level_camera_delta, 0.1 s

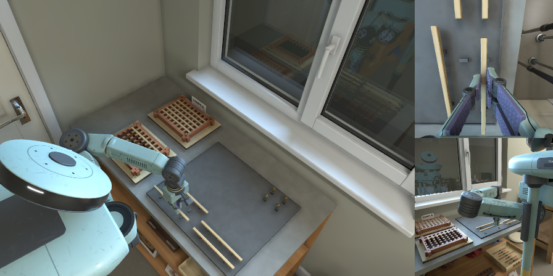R -76 1193 696, 0 100 0, -72 0 -69, 9. Base. Camera 1250, 3 75 66, 100 -4 0

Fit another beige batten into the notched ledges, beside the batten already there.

R486469527500500500491 B500500500
